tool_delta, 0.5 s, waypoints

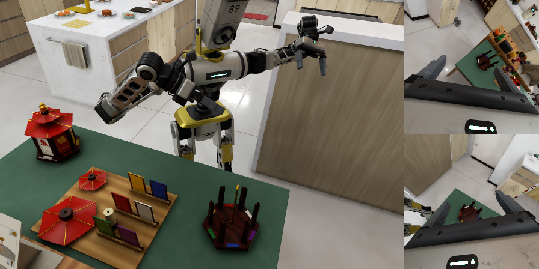R 46 427 656, 83 56 0, 25 -38 -89, 105. L 447 457 984, -2 59 -81, -92 -32 -21, 110. Base. Camera 953, 2 63 77, 100 -3 0

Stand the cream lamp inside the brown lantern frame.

R428479488474489531497 L500500500 B500500500
